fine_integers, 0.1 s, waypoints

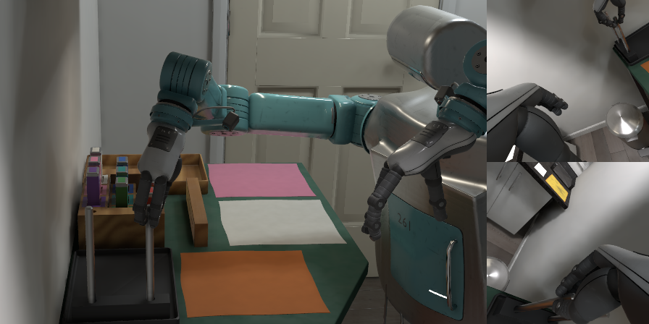R 669 -53 981, 13 -11 -98, 65 76 0, 6, tips 15 33 124, 21 53 125, 4 56 125. L 418 221 1043, 0 0 -100, -100 0 0, 96, tips 15 12 123, 21 -106 124, 4 -106 125. Base. Camera 1034 893 1416, -45 -83 -32, -88 47 4
66919,-5335,98128,10225,27928,-905,626,1534,3313,12420,2090,5270,12549,445,5607,12514,41777,22135,104326,22208,-22215,0,9600,1520,1201,12309,2118,-10567,12423,410,-10621,12529,0,0,0

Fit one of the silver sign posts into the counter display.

66919,-5338,98125,10226,27928,-904,0,1632,4348,12143,2091,4953,12268,446,5119,12321,41775,22135,104331,22208,-22215,1,9600,1520,1201,12309,2118,-10567,12423,410,-10621,12529,-21,-65,-4
